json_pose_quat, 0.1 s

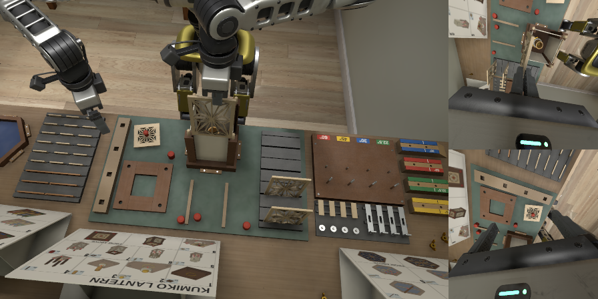R 407 -263 1083, 0 0 -100, -87 -50 0, 110. L 436 48 1221, 1 0 -100, -100 1 -1, 4. Base. Camera 822 78 1746, -45 -1 -89, -8 100 3
{"right": {"position": [0.407, -0.263, 1.083], "rotation": [0.002, 0.866, -0.500, 0.000], "gripper": 0.110}, "left": {"position": [0.436, 0.048, 1.221], "rotation": [0.005, -0.703, 0.711, -0.003], "gripper": 0.004}, "base": [0.000, 0.000, 0.000]}

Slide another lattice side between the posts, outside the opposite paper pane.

{"left": {"position": [0.425, 0.044, 1.215], "rotation": [0.003, -0.703, 0.711, -0.003], "gripper": 0.000}}
